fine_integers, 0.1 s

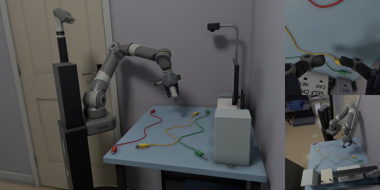R 484 -260 110, 21 -10 -97, 50 86 2, 30, tips 0 -28 158, 30 122 160, 0 25 160, -30 122 160. Camera -352 -1401 505, 46 86 -24, 87 -48 -6
48447,-25960,10993,7621,28111,-675,2995,0,-2777,15783,3034,12183,15957,0,2549,16010,-3034,12185,15956

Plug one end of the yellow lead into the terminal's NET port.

50918,-26959,9731,4159,28102,-262,2954,0,-2768,15776,3034,12596,15550,0,2496,15986,-3034,12595,15550
